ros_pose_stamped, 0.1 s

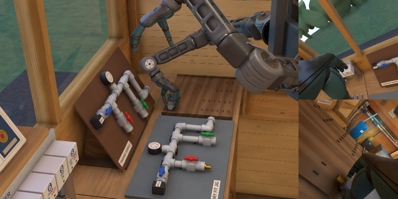R 449 -385 36, 4 13 -99, -95 32 0, 16, tips 15 25 124, 15 70 125, 6 43 72, -10 40 65. L 565 143 553, 0 0 -100, -100 0 0, 96, tips 15 12 123, 21 -106 124, 4 -106 125, -13 -107 122. Base. Camera 686 1536 1107, -6 -88 -47, -99 10 -5
right_pose: {position: {x: 0.4487, y: -0.3853, z: 0.0358}, orientation: {x: -0.584, y: 0.809, z: 0.042, w: 0.057}}
right_gripper: {position: 0.0163}
right_thumb: {thumb_x: 0.0150, thumb_y: 0.0252, thumb_z: 0.1243}
right_index: {index_x: 0.0154, index_y: 0.0696, index_z: 0.1253}
right_middle: {middle_x: 0.0061, middle_y: 0.0434, middle_z: 0.0722}
right_ring: {ring_x: -0.0098, ring_y: 0.0403, ring_z: 0.0646}
left_pose: {position: {x: 0.5649, y: 0.1430, z: 0.5535}, orientation: {x: 0.707, y: -0.707, z: 0.000, w: 0.001}}
left_gripper: {position: 0.0960}
left_thumb: {thumb_x: 0.0151, thumb_y: 0.0120, thumb_z: 0.1231}
left_index: {index_x: 0.0211, index_y: -0.1056, index_z: 0.1242}
left_middle: {middle_x: 0.0040, middle_y: -0.1062, middle_z: 0.1253}
left_ring: {ring_x: -0.0126, ring_y: -0.1069, ring_z: 0.1215}
base: {forward: 0.0000, left: 0.0000, turn_left: 0.000}

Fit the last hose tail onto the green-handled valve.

right_pose: {position: {x: 0.4488, y: -0.3853, z: 0.0379}, orientation: {x: -0.584, y: 0.809, z: 0.042, w: 0.057}}
right_gripper: {position: 0.0007}
right_thumb: {thumb_x: 0.0160, thumb_y: 0.0408, thumb_z: 0.1203}
right_index: {index_x: 0.0173, index_y: 0.0549, index_z: 0.1214}
right_middle: {middle_x: 0.0060, middle_y: 0.0434, middle_z: 0.0693}
right_ring: {ring_x: -0.0098, ring_y: 0.0403, ring_z: 0.0616}
left_pose: {position: {x: 0.5646, y: 0.1429, z: 0.5535}, orientation: {x: 0.707, y: -0.707, z: 0.000, w: 0.000}}
base: {forward: 0.0002, left: 0.0002, turn_left: 0.000}
